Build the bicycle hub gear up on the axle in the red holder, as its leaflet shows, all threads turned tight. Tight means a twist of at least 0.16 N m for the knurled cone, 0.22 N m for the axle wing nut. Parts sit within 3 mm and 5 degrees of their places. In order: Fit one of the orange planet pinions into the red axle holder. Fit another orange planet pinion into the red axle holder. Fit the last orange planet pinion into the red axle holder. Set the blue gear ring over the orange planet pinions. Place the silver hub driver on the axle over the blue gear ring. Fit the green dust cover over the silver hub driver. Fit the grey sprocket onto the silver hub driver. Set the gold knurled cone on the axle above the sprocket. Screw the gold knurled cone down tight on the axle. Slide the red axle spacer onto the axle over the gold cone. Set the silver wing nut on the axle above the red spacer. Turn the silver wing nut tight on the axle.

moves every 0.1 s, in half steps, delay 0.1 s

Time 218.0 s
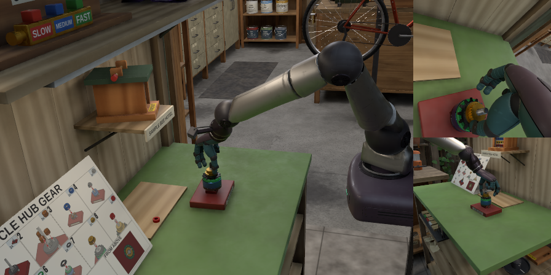C523 R485663572500600500448500586053t512510624i524577625m506577625r490540566l478539560e567569507

R500498474t505510500
R547498491t501507500
R579498523t498501500
R557500551t497498500
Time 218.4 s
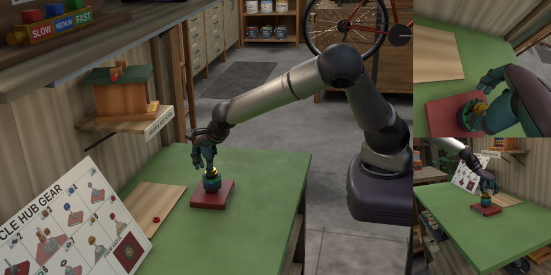C523 R486663570500600500448500586043t519519624i524577625m506577625r490540566l478539560e568570506

R514500551t496497500
R485500520
R484498487t499499500
R480498468
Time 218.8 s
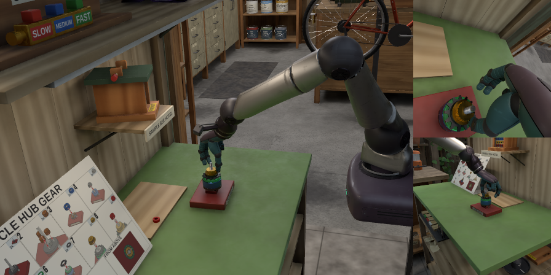C523 R490664576500600500449500586048t512514624i524577625m506577625r490540566l478539560e569567510

R471498469t504502500
R458498485t506502500
R458498498t508505500
R472498489t508508500
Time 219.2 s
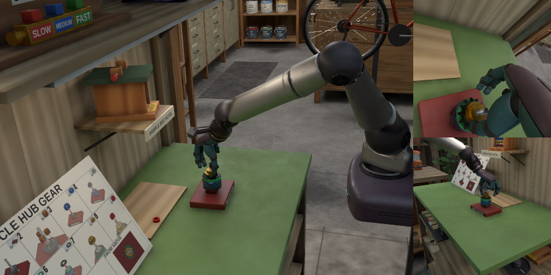C523 R485664572500600500448500586053t512510624i524577625m506577625r490540566l478539560e567569507

R500498474t505510500e508510475
R547498491t502507500
R579498523t498501500
R559498552t497498500
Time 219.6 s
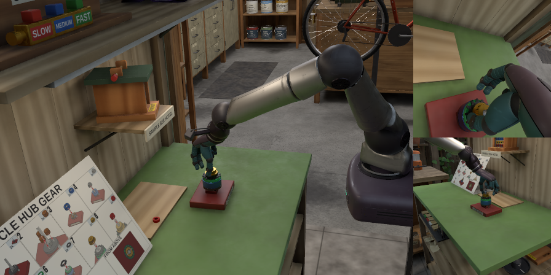C523 R486663570500600500448500586043t519519624i524577625m506577625r490540566l478539560e567570505

R514500551t496498500
R485500520
R482500486t499499500
R480498468t502501500
